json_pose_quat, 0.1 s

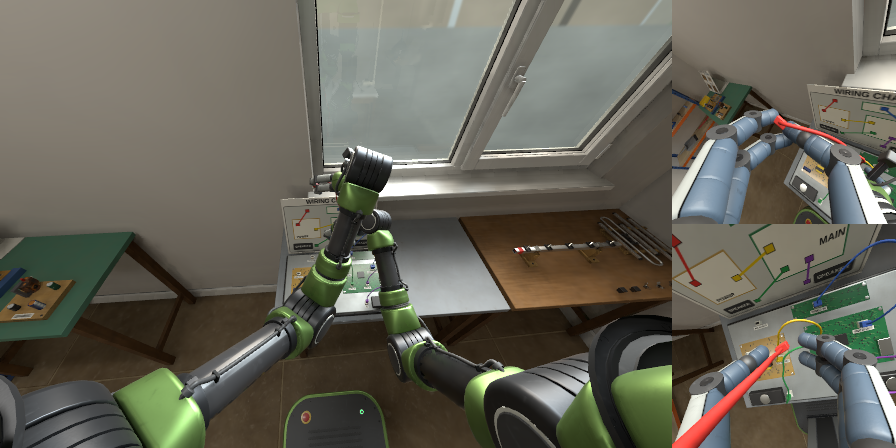R 630 -54 994, 33 14 -93, -19 -96 -21, 31, tips 0 -25 145, 12 24 146, -12 23 147. L 618 4 1263, 53 67 -52, 39 -73 -56, 0, tips 0 7 142, 12 -14 148, -12 4 141. Base. Camera 114 -7 1668, 67 -5 -74, -7 -100 0
{"right": {"position": [0.630, -0.054, 0.994], "rotation": [0.088, -0.977, 0.109, -0.160], "gripper": 0.031, "thumb": [0.000, -0.025, 0.145], "index": [0.012, 0.024, 0.146], "middle": [-0.012, 0.023, 0.147]}, "left": {"position": [0.618, 0.004, 1.263], "rotation": [0.355, -0.866, -0.086, -0.341], "gripper": 0.000, "thumb": [0.000, 0.007, 0.142], "index": [0.012, -0.014, 0.148], "middle": [-0.012, 0.004, 0.141]}, "base": [0.000, 0.000, 0.000]}

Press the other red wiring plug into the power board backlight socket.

{"right": {"position": [0.631, -0.054, 0.994], "rotation": [0.087, -0.977, 0.109, -0.159]}, "left": {"thumb": [0.000, -0.017, 0.128], "index": [0.012, 0.014, 0.134], "middle": [-0.012, 0.015, 0.134]}}
